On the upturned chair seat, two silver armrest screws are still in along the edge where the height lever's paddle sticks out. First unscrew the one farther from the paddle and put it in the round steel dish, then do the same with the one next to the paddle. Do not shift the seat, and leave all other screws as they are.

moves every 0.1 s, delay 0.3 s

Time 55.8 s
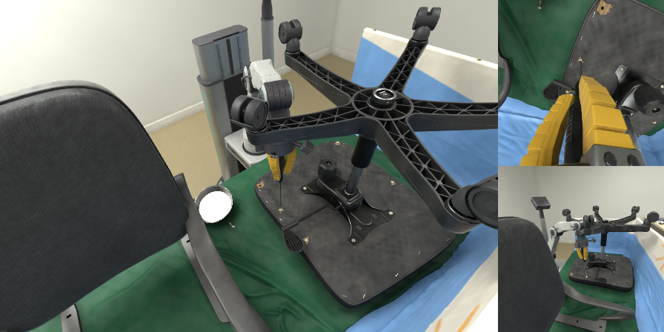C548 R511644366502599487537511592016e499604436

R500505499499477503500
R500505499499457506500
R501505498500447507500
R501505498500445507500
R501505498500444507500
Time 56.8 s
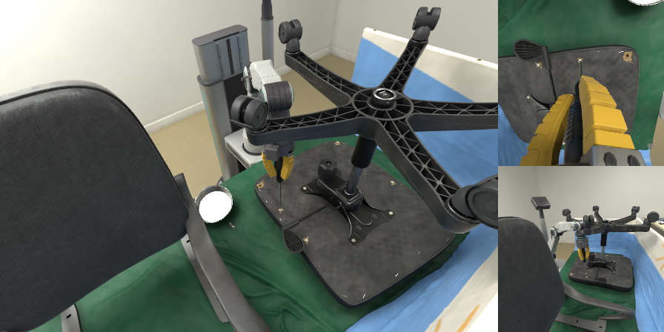C548 R511644366502599488429510570016e499604436

R500505499500444507500
R500505499500444507500
R501505499500444507500
R501505499500444507500
R501505499499444506500
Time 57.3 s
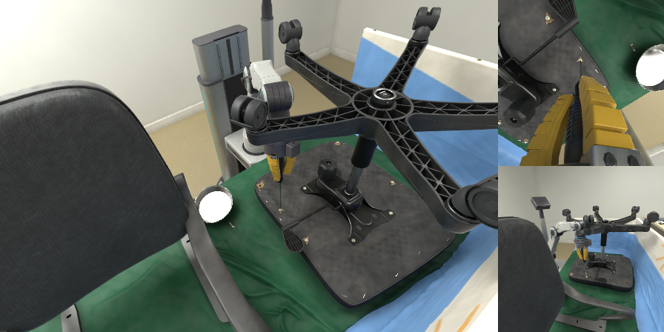C548 R511644366502599488403499474016e499604436

R500505499499444507500
R500505499499444507500
R500505499499444507500
R500502499499445507500
R500502499499444507500
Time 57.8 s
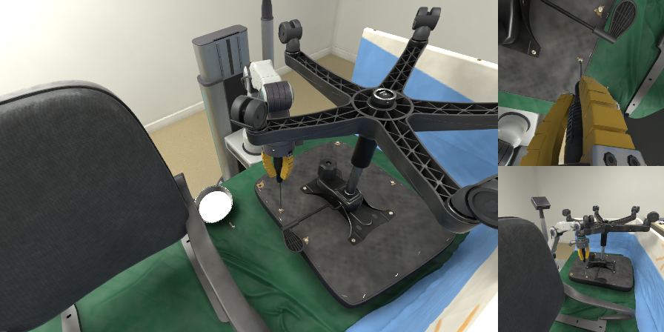C548 R511644366502599488473489404016e499604436

R500502500499444507500
R500502500498444507500
R500502500498444507500
R501502499499448507500
R501502499499467504500
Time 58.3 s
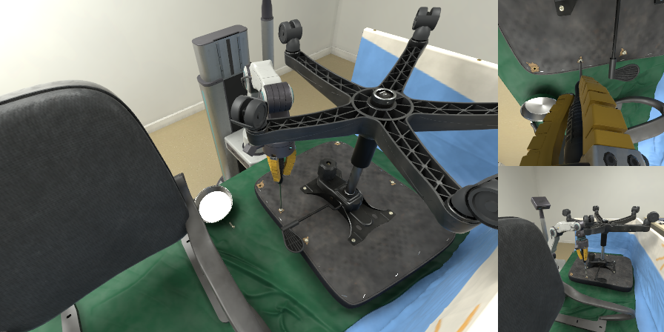C548 R511645366502599487570490429016e499604436

R500503499500487502500
hold
hold
R500498500500505499500
R500494500501514498500
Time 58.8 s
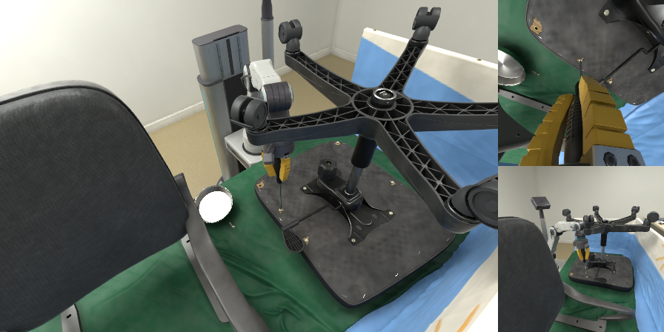C548 R511645366502599487600497491016e499604437

R500494501501530496500
R500498500502545494500
R500499500502552494500
R500500500502554493500
R500500500502554494500
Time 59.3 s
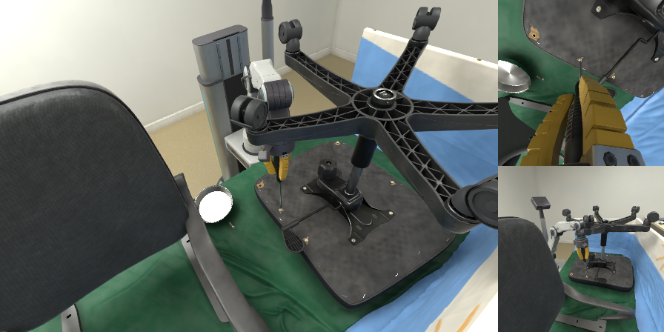C548 R511644366502599487595494469016e499604436

R500500500502554494500
R500500499502554494500
R500499500502554494500
R500499500502554494500
R500500500501554494500
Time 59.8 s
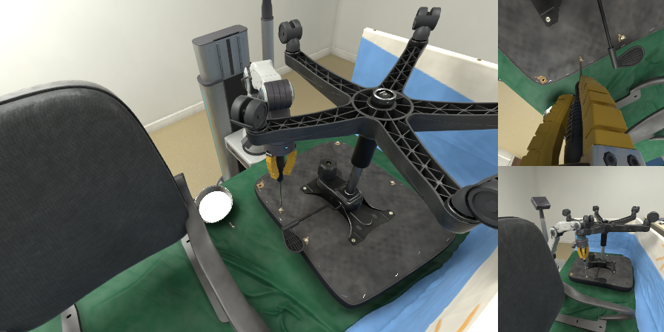C548 R511643366502599488524488404016e499605435

R500500500501554494500
R500500500501554494500
R500500500502554494500
R500500500501554494500
R500500500501554494500
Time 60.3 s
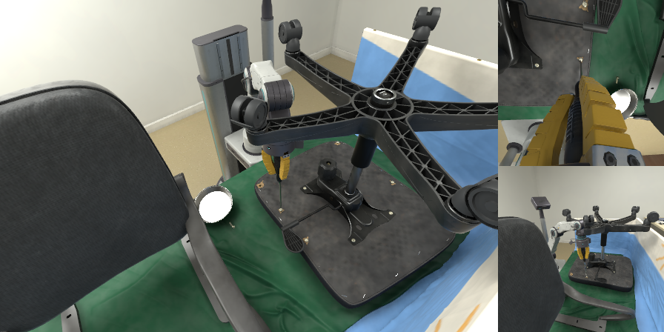C548 R511643366502599489430493429016e499605435

R500499500501554494500
R500500500501554494500
R500500500501554494500
R500500500500554493500
R500499500500554493500
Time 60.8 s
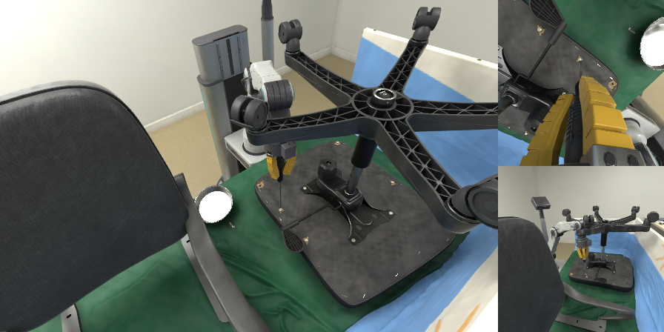C548 R511643366502599489403504523016e499605435

R500499500501554493500
R500500499501554493500
R500500499501554493500
R500500500501550493500
R500500500501531496500
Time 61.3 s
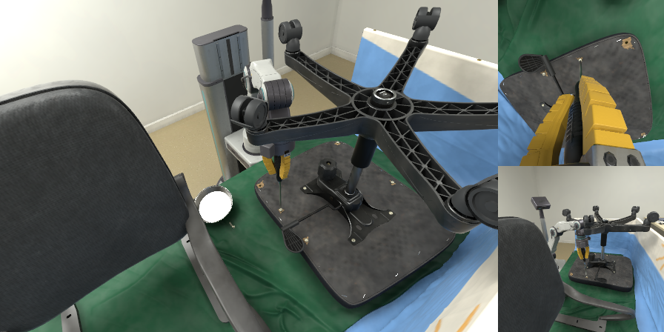C548 R511643366502599488469512594016e499604436

R500500500500511499500
R500500500500502500500
hold
hold
R500501499500500500500
